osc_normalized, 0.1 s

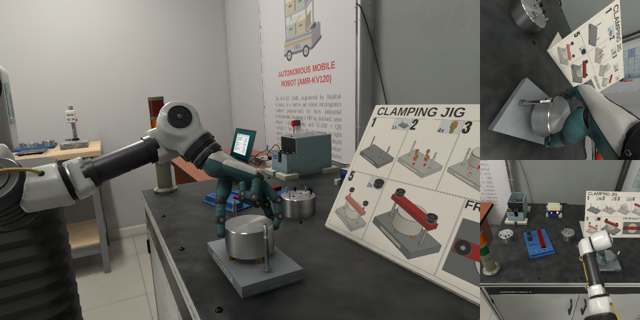R 474 -600 56, -12 -41 -90, 97 -25 -1, 82, tips 16 0 125, 24 98 127, 6 96 126, -10 43 56, -22 42 51. Base. Camera 221 -1089 282, 44 88 -19, 89 -46 -6

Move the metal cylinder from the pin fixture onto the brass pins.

[0.001, -0.001, -0.007, 0.000, 0.000, 0.000, -0.39, -0.001, -0.053, 0.009, 0.000, 0.020, -0.004, 0.001, 0.034, 0.006, 0.000, 0.000, 0.000, 0.000, 0.000, 0.000, 0.000, 0.000, 0.000]
